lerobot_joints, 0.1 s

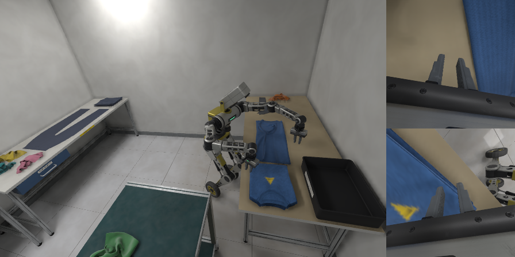R joints 105 52 -102 82 -78 95 -59, 486 -317 910, -9 0 -100, -100 1 9, 24. L joints 101 17 -105 43 -76 87 -66, 617 192 911, 5 0 -100, -100 1 -5, 24. Torso joints 312. Base. Camera 984 -1162 1913, -66 53 -54, 68 72 -13
{"right_j1.pos": 104.8, "right_j2.pos": 51.6, "right_j3.pos": -102.4, "right_j4.pos": 82.4, "right_j5.pos": -78.3, "right_j6.pos": 94.9, "right_j7.pos": -59.4, "right_grip.pos": 22, "left_j1.pos": 100.9, "left_j2.pos": 17.2, "left_j3.pos": -105.0, "left_j4.pos": 42.6, "left_j5.pos": -75.5, "left_j6.pos": 87.2, "left_j7.pos": -66.5, "left_grip.pos": 22, "t1.pos": 312.0, "forward.pos": 0.0, "left.pos": 0.0, "turn_left.pos": 0.0}

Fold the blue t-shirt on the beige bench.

{"right_j1.pos": 104.8, "right_j2.pos": 51.2, "right_j3.pos": -102.4, "right_j4.pos": 82.3, "right_j5.pos": -78.3, "right_j6.pos": 95.0, "right_j7.pos": -59.2, "right_grip.pos": 22, "left_j1.pos": 100.9, "left_j2.pos": 17.7, "left_j3.pos": -105.0, "left_j4.pos": 43.1, "left_j5.pos": -75.5, "left_j6.pos": 86.9, "left_j7.pos": -66.4, "left_grip.pos": 22, "t1.pos": 312.0, "forward.pos": 5.5, "left.pos": -0.4, "turn_left.pos": -2.2}
